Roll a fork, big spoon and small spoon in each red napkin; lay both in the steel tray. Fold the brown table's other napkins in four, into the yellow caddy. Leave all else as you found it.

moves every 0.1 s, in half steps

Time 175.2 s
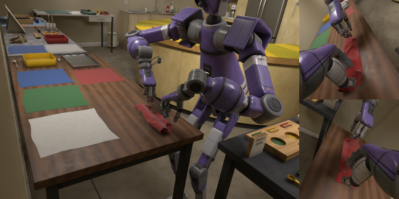C523 R508612523500600501523501403032t515523625i524571626m506570625r490540566e481561617 L531612477500600500573500432032t515477624i524430625m506430625r490460566e616586457

R491480495500530500500 L493480496500466500500
R491482495500532500500 L491482495500466500500
R492484494500534500500 L491484495499466502500
R490486493499532502500 L491486495499466502500
R490488493502532501500 L489488494500466500500
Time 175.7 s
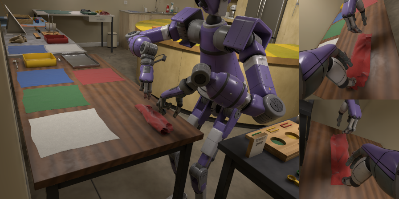C523 R505607521500600500493500400032t515523625i524571626m506570625r490540566e481562616 L529607476500600499591500459032t515477624i524430625m506430625r490460566e618586457

R490490493500532500500 L488490496500466500500
R490494493500532500500e498504483 L488494496500466500500
R492498494500526500500 L491498495500470500500
R494498494502520501500 L493498496500478500500
R497500496502512501500 L496500498500488500500
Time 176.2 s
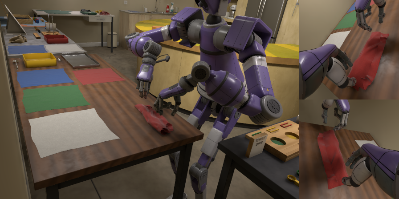C523 R503606519500600501469501405032t515523625i524571626m506570625r490540566e481564612 L527606474500600500599500484032t515477624i524430625m506430625r490460566e617588458

R499500497 L497500501
hold
hold
hold
R496500500500508500500t500495500i500505500m500505500 L497500496500492500500t500506500i500493500m500493500
R489502499500516500500t500493500i500507500m500507500 L497500494500484500500t500512500i500488500m500487500
